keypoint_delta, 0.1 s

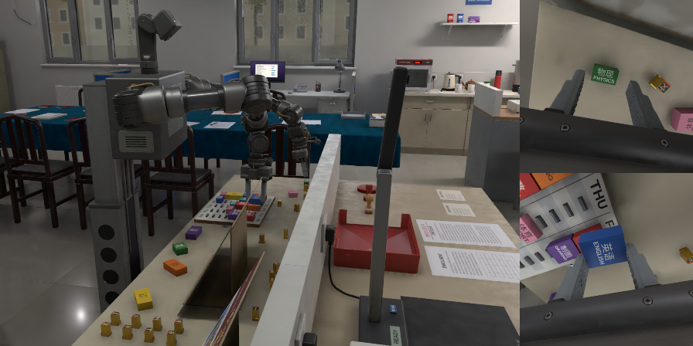R -18 577 1673, -4 99 -10, 94 0 -35, 48. L 218 615 2150, 22 97 -3, -15 0 -99, 54. Base. Camera 678, 0 28 96, 100 0 0

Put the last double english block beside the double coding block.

R484524536509500489497500507 L500500500 B500500500
